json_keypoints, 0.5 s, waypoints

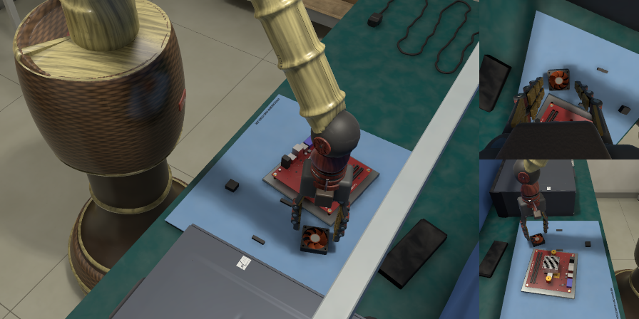R 572 -331 74, 0 0 -100, -100 3 0, 71. Camera 521 -964 997, -11 64 -76, 99 17 0
{"arm": {"points": [571.7, -331.5, 194.5, 616.8, -332.5, 74.4, 526.2, -330.2, 74.6]}}

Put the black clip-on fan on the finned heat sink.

{"arm": {"points": [571.2, -330.9, 159.1, 616.9, -331.8, 39.2, 526.3, -330.5, 38.9]}}
